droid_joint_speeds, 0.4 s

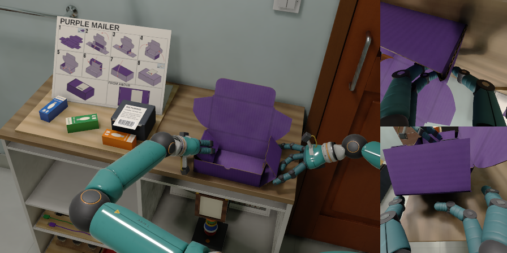R joints 101 59 -67 91 117 -36 53, 615 15 37, 18 83 -53, 96 -26 -7, 102, tips 0 -84 140, 12 79 144, -12 -10 131. L joints 89 89 -60 101 101 -30 -73, 663 253 54, 61 -52 -60, 35 86 -38, 29, tips 0 25 146, 12 -25 147, -12 -17 147. Torso joints 302. Base. Camera -350 329 995, 76 -2 -64, 0 -100 4

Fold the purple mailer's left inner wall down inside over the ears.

[0.14, 0.14, -0.32, 0.33, -0.31, 0.40, 0.52, 0.19, 0.000, 0.000, 0.000, 0.000, 0.000, 0.000, 0.000, 0.000, 0.000, -0.01, -0.01, 0.00, -0.01, 0.00, 0.00, 0.00, 0.78, 0.000, 0.000, 0.000, 0.000, 0.000, 0.000, 0.000, 0.000, 0.000, 0.003, 0.000, 0.000, 0.000]
